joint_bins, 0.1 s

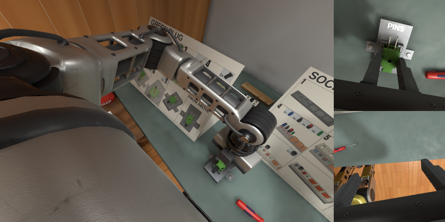R joints 27 105 -4 129 -64 99 -143, 270 -353 1140, 0 0 -100, 0 -100 0, 110. L joints 70 25 -100 110 -113 80 80, 336 51 853, 0 1 -100, -15 -99 -1, 28. Torso joints 465. Base. Head 46 53. Camera 92 53 1330, 42 43 -80, 72 -70 0

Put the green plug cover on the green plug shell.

128 128 128 128 128 128 128 255 127 128 127 127 127 127 128 49 128 128 128 128 128 128
